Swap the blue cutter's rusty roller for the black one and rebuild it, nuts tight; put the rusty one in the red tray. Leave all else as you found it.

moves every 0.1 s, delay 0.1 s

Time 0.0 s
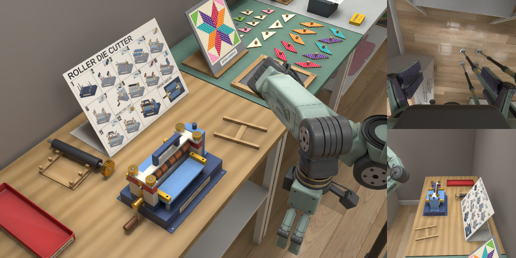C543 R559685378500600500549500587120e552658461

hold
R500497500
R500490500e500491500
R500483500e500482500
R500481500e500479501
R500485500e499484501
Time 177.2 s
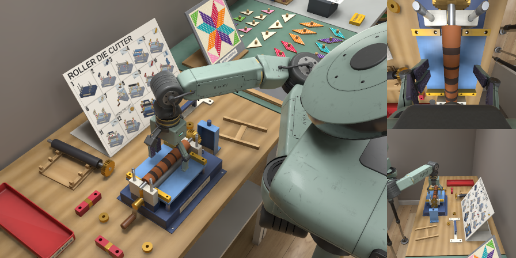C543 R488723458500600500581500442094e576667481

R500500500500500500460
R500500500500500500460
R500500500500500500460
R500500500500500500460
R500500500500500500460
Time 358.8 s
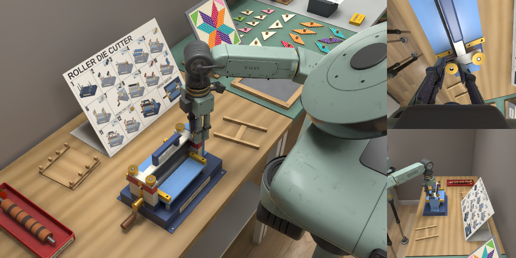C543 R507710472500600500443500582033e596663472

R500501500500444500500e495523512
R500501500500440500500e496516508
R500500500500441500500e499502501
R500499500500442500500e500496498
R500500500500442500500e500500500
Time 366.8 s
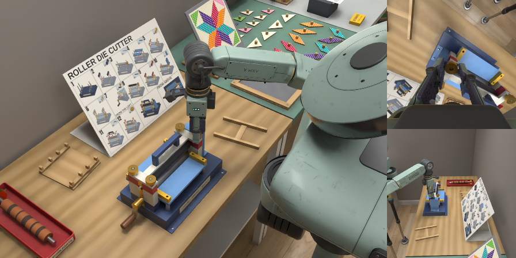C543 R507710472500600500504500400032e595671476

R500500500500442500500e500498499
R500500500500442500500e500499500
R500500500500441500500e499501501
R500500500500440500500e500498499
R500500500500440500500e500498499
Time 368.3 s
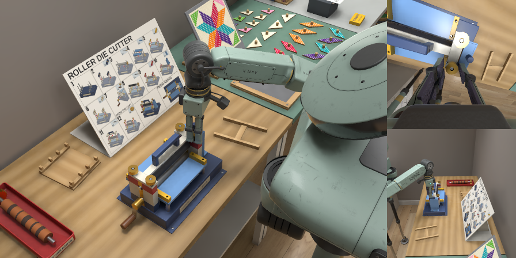C543 R507710472500600500532500595032e594675478

hold
R500500500
hold
hold
hold
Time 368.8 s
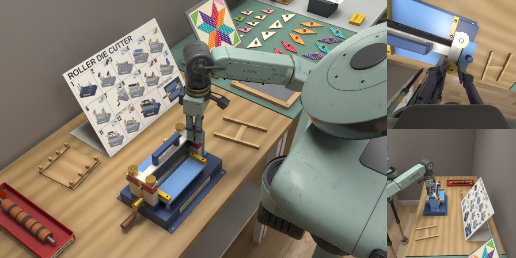C543 R507710472500600500531500595026e594675478

R500500500500504500500
R500500500500525500500
R500500500500547500500
R500500500500557500500e507470484
R500500500500558500500e504478488
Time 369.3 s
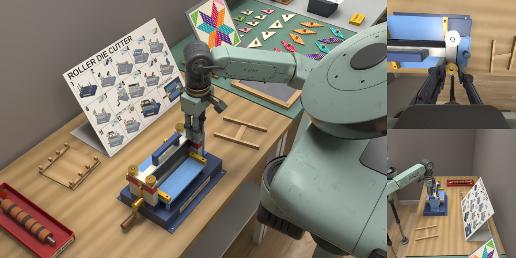C543 R507710472500600500555500583025e595670476

R500500500500559500500e502489494
R500500500500559500500e500497498
R500500500500560500500e501501500
R500500500500559500500e500500500
R500500500500559500500e500497499
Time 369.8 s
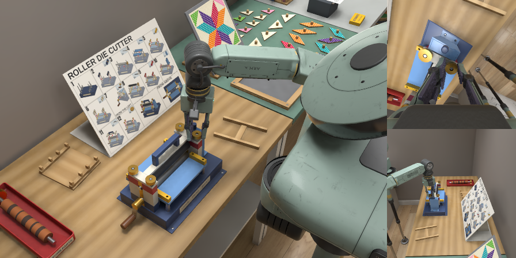C543 R507710472500600500597500477025e597664472

R500500500500558500500e500500500
R500500500500558500500e499505503
R500500500500559500500e499502501
R500500500500559500500e500498499
R500500500500560500500e500500500
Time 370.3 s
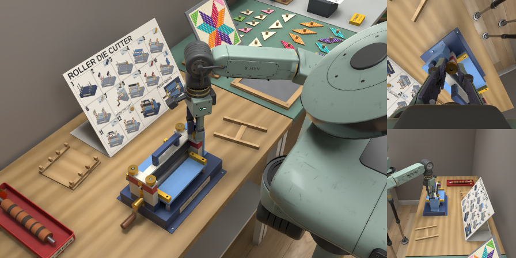C543 R508710472500600500522500402025e597664473

R500500500500558500500e500500500
R499500500500559500500e500496498
R500500500500560500500e500499499
R500500500500559500500e499505503
R500500500500559500500e500503502
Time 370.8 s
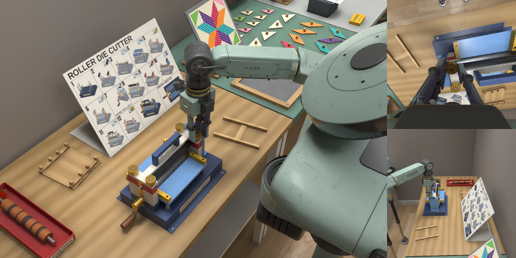C543 R508710472500600500421500439025e597663472

R500500500500559500500e500498499
R500500500500559500500e500500500
R500500500500560500500e500501501
R500500500500558500500e500498499
R500500500500555500500e500500500
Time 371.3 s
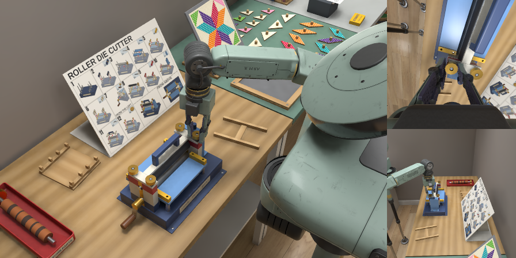C543 R507710472500600500410500545025e597664473

R500500500500534500500
R500500500500512500500e500500500
hold
hold
R500500500500500500510
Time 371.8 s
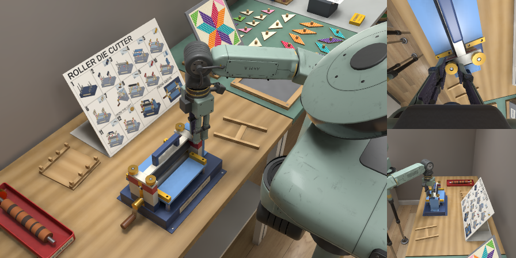C543 R507711472500600500445500584025e597664472

R500500500500500500507
hold
hold
R500500500500496500500
R500500500500475500500
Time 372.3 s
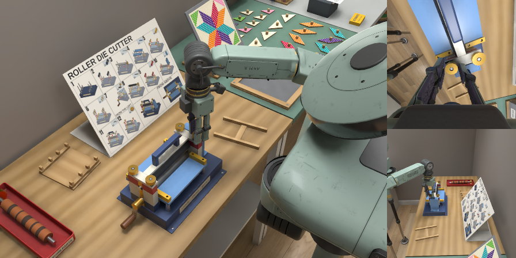C543 R507711472500600500445500584033e597664472

R500500500500452500500
R500500501500443500500e496519510
R500500500500442500500e498510505
R500500500501441500500e499504502
R500500500501442500500e501498499
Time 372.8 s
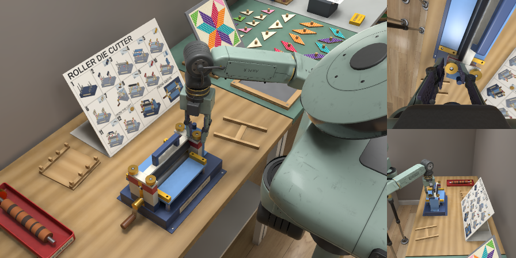C543 R508710472500600500401500517033e595672476

R500500500500441500500e501496498
R500500500500441500500e500500500
R500500500500441500500e500500500
R500501500500442500500e499503501
R500500500500441500500e499505502
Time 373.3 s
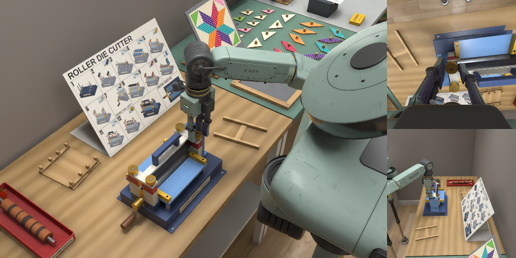C543 R507710472500600500441500419033e595671476

R500500500500441500500e501499499
R500500500500441500500e501496498
R500500499500441499500e499501501
R500500500500441500500e500500500
R500500500500441500500e500497499
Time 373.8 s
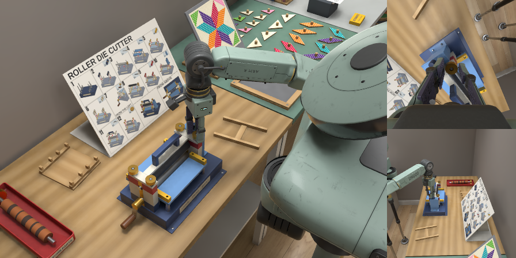C543 R507711472500600500548500412033e595672477

R500500500500442500500e499501501
R500500500500441500500e499500500
R500500500500442500500e500496498
R500500500500442500500e499499500
R500500500500440500500e499501501
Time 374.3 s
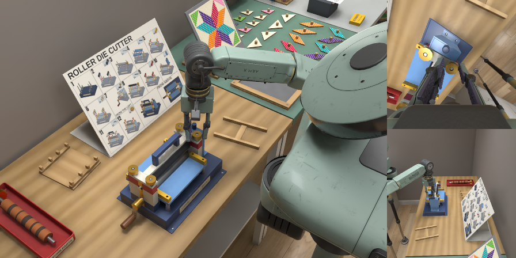C543 R507711472500600500600500504033e595671476

R500500501500441500500e500498499
R500500500500440500500e498506503
R500500500500445500500e496512506
R500500500500466500500e498506503
R500500500500488500500
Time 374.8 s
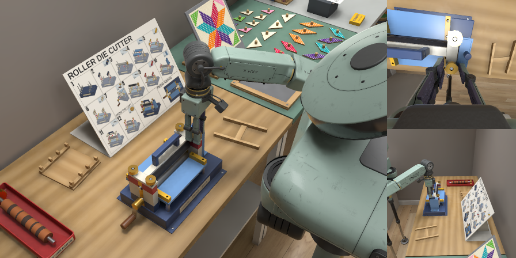C543 R507711472500600500541500591033e594674478

hold
hold
R500500500500501500489
hold
hold
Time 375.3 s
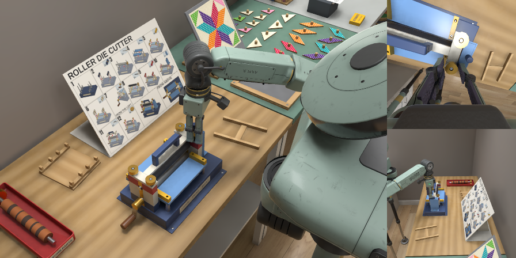C543 R507711472500600500531500595032e594674478

hold
hold
hold
R500500500500504500500
R500500500500525500500
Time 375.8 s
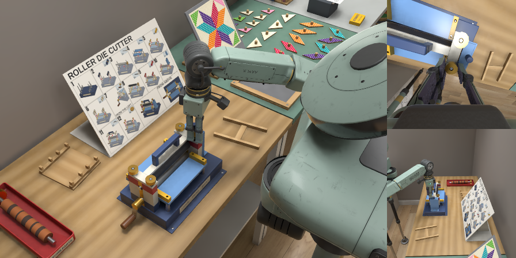C543 R507711472500600500533500595026e594674478

R500500500500547500500e506475487
R500500500500556500500
R500500500500559500500e503482490
R500500500500559500500e500494497
R500500500500560500500e500496498
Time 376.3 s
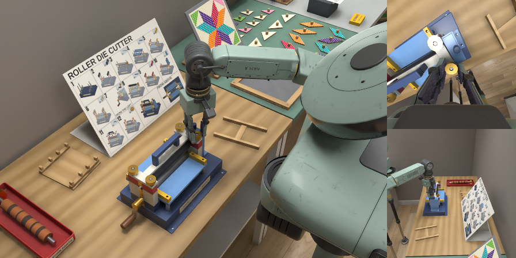C543 R508711472500600500595500531026e597664473

R500500500500559500500e499499500
R500500500500559500500e500504502
R499500500500558500500e499503502
R499500500500558500500e499498499
R499500500500559500500e500499500
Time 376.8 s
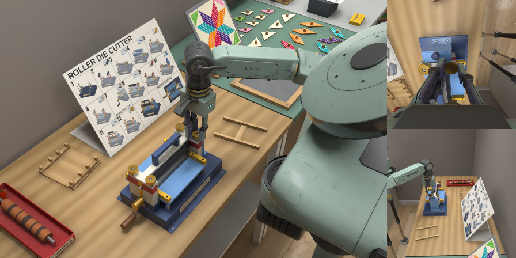C543 R508711472500600500570500428026e597664473

R500500500500559500500e500502501
R500500500500560500500e501498499
R500500500500560500500e501498499
R500500500500559500500e500501500
R500500500500559500500e499504502
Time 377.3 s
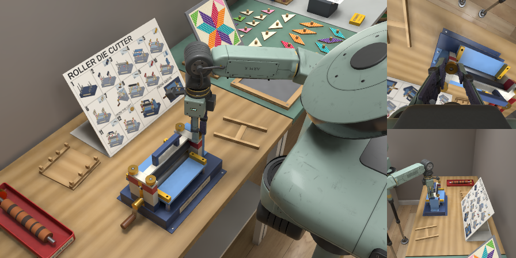C543 R507711472500600500466500406026e597664472

R500500500500559500500e500500500
R500500500500559500500e500499500
R500500500500560500500e500502501
R500500500500560500500e500500500
R500500500500559500500e500497498
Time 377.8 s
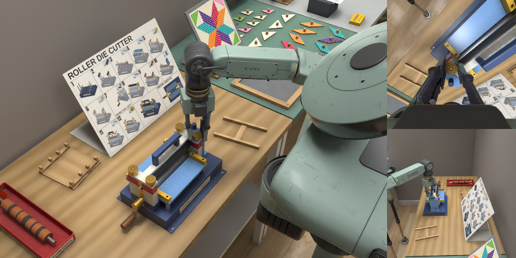C543 R507711472500600500401500489026e597664473

R500500500500560500500e500500500
R500500500500560500500e500500500
R500500500500556500500e500498499
R500500500500534500500
hold
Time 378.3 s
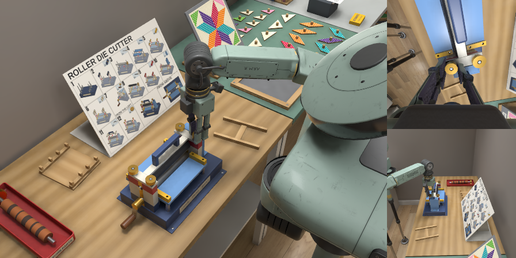C543 R507711472500600500442500581026e597663472

R500500500500502500500
hold
hold
R500500500500500500510
R500500500500500500507
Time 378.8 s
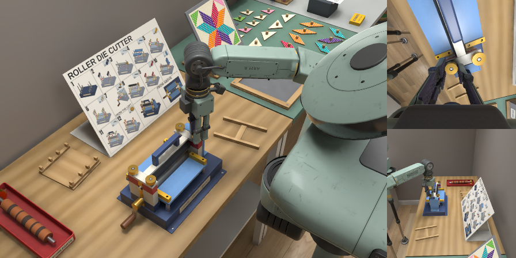C543 R507711472500600500446500584026e597663472

hold
hold
R500500500500496500500
R500500500500475500500
R500500500500453500500e495526515
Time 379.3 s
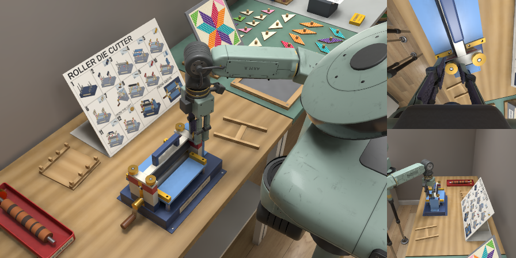C543 R507711472500600500443500582033e597663472

R500501500500444500500e495524513
R500501500500442500500e497512506
R500500500501441500500e500501500
R500500500500442500500e499502501
R500500500500442500500e499504502
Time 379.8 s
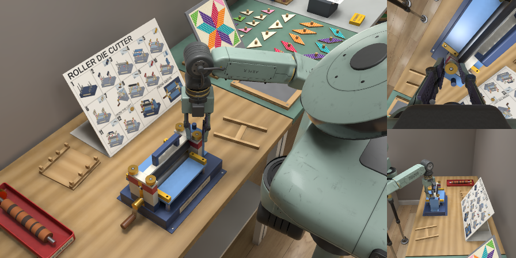C543 R507711472500600500401500485033e595671476

R500500500500442500500e501498499
R500500500500441500500e501498499
R500500500500441500500e499502501
R500500500500442500500e500498499
R500500500500441500500e501496498
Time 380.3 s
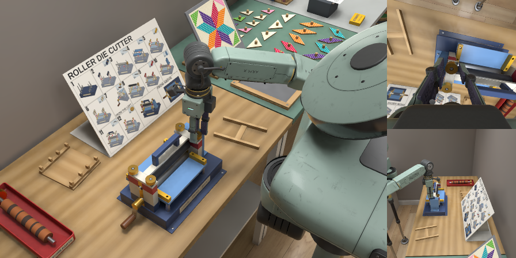C543 R507711472500600500470500405033e595672477

R500500500500442500500e500500500
R500500500500442500500e500500500
R500500500500442500500e501498499
R500500500500442500500e499504502
R500500500500441500500e499503502
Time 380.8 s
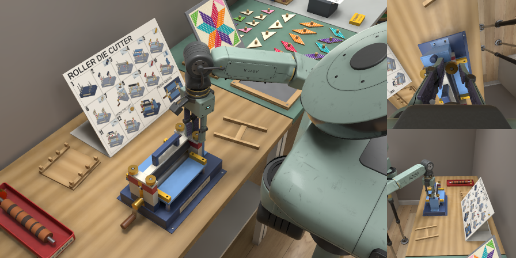C543 R507711472500600500572500431033e595671476

R500500500500446500500e500500500
R501500500500466500500
R500500500500488500500
hold
hold
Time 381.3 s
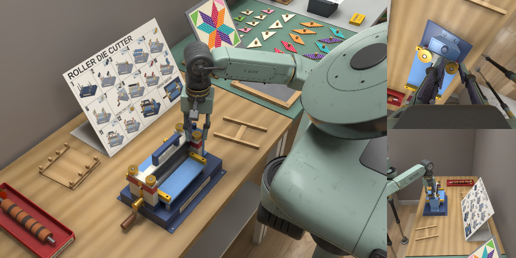C543 R507711472500600500599500487033e595673477

R500500500500500500479
hold
hold
hold
hold
hold
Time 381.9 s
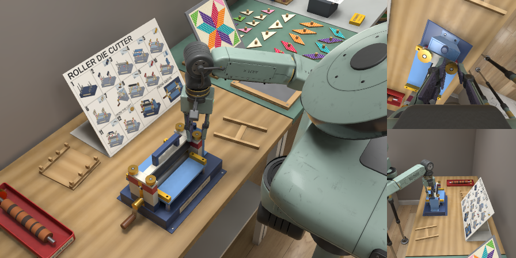C543 R507711472500600500599500487026e595673477

hold
hold
R500500500500504500500
R500500500500525500500e503484492
R500500500500547500500
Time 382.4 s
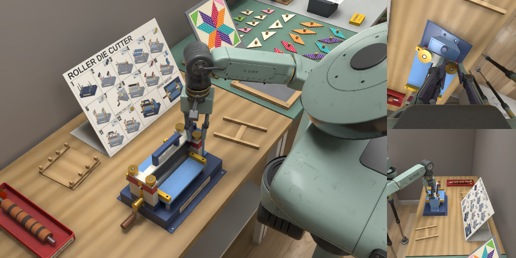C543 R507711472500600500599500485025e595672477

R500500500500556500500e504477487
R500500500500557500500e502487492
R500500500500559500500e500497498
R500500500500559500500e499504503
R500500500500558500500e499504503
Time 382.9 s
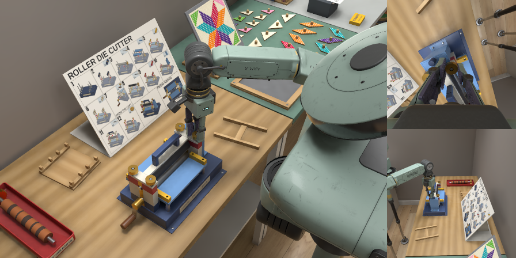C543 R507711472500600500539500408025e597664472

R500500500500559500500e500498499
R500500500500559500500e499499500
R500500500500559500500e499501501
R500500500500559500500e499498499
R500500500500558500500e500498499
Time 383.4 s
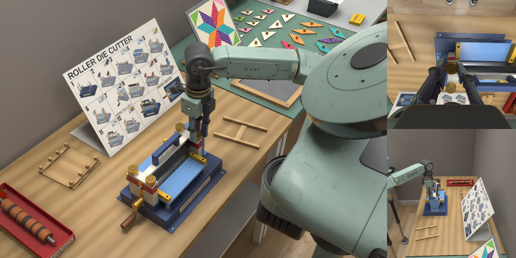C543 R507711472500600500435500424025e597664473

R500500500500558500500e499501501
R500500500500560500500e499499500
R500500500500559500500e499500500
R500500500500557500500e499503502
R500500500500550500500e500500500
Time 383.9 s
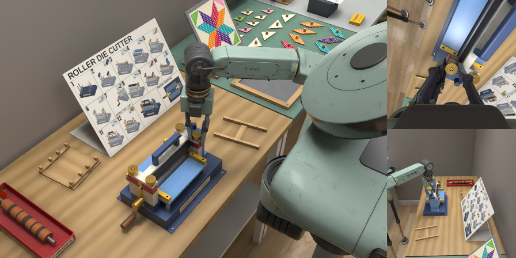C543 R507711472500600500403500524025e597664472

R500500500500541500500e499502501
R500500500500531500500e500501500
R500500500500523500500
R500500500500513500500
R500500500500506500500
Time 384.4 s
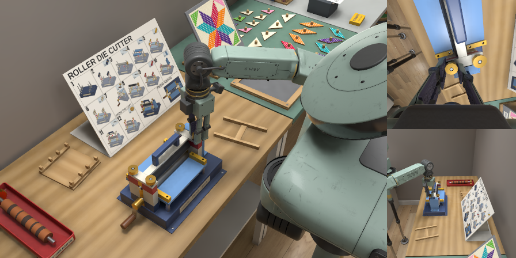C543 R507711472500600500441500581025e597664472

hold
hold
R500500500500502500510
R500500500500502500508
hold
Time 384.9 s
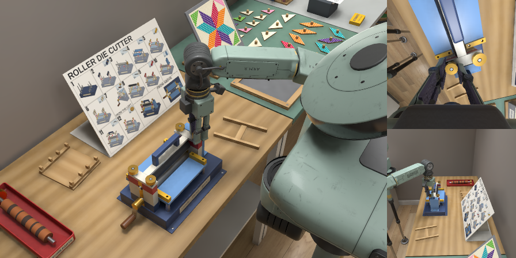C543 R507711472500600500444500583025e597663472

hold
R500496500
R500490500e498501502
R500481500e496502504
R500471500e494499503
